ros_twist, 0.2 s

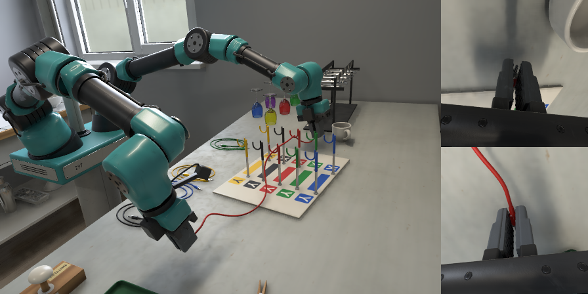R 802 -419 52, 18 30 -94, 96 -25 10, 8. L 882 227 47, 22 -3 -98, 97 -11 22, 8. Camera 1168 -843 463, -49 79 -38, 86 50 -9

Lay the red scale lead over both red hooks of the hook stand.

right_twist: {linear: {x: 0.004, y: 0.000, z: -0.059}, angular: {x: -0.49, y: -0.02, z: 0.11}}
right_gripper: {position: 0.000}
left_twist: {linear: {x: 0.000, y: 0.000, z: -0.049}, angular: {x: 0.00, y: 0.00, z: 0.00}}
left_gripper: {position: 0.000}
